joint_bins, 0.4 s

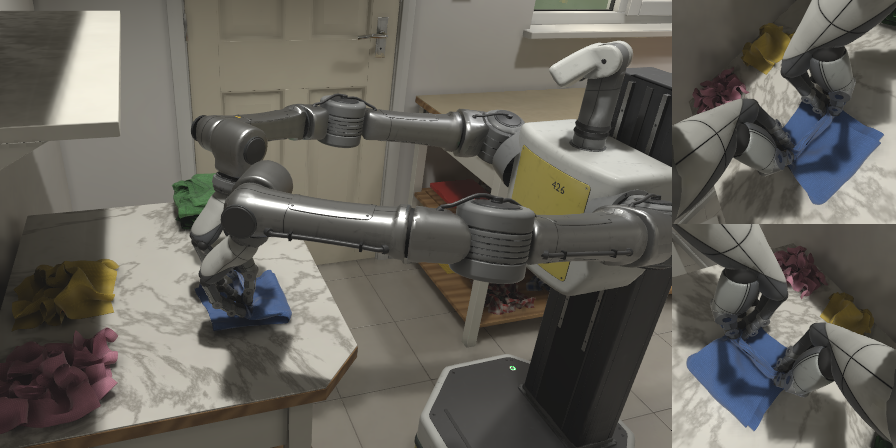R joints 92 32 -69 46 -91 79 -160, 760 -40 849, -33 1 -94, 92 25 -32, 0, tips 18 44 134, 25 57 136, 7 55 136, -11 52 132. L joints 99 36 -89 48 -73 70 -161, 760 60 849, -33 -1 -94, -92 24 32, 0, tips 18 -44 133, 24 -59 136, 6 -57 135, -11 -53 131. Torso joints 477. Base. Camera 892 872 1457, -30 -82 -49, -95 31 5

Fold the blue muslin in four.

128 124 128 119 129 129 122 0 128 128 128 128 128 128 128 128 128 128 128 128 127 125 129 120 130 130 123 0 128 128 128 128 129 128 128 128 128 128 128 128 128 128 128 128
